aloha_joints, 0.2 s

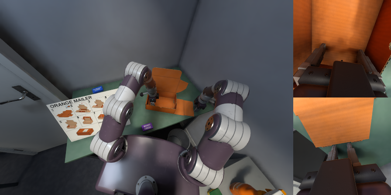R joints 16 41 31 73 0 36 -107, 493 -313 792, 0 0 -100, 100 2 0, 30. L joints -14 48 10 93 23 28 -95, 479 37 797, 1 -19 -98, -100 -2 0, 94. Torso joints 655. Base. Head 12 54. Camera 10 13 1521, 57 12 -81, 20 -98 0
[-0.253, 0.846, 0.173, 1.623, 0.409, 0.480, -1.659, 1.00, 0.278, 0.710, 0.542, 1.270, -0.002, 0.621, -1.865, 0.32, 0.655, 0.000, 0.000, 0.000, 0.202, 0.949]

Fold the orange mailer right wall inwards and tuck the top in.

[-0.253, 0.860, 0.184, 1.620, 0.431, 0.456, -1.683, 1.00, 0.268, 0.717, 0.537, 1.264, -0.008, 0.634, -1.877, 0.32, 0.653, 0.000, 0.000, 0.000, 0.201, 0.949]
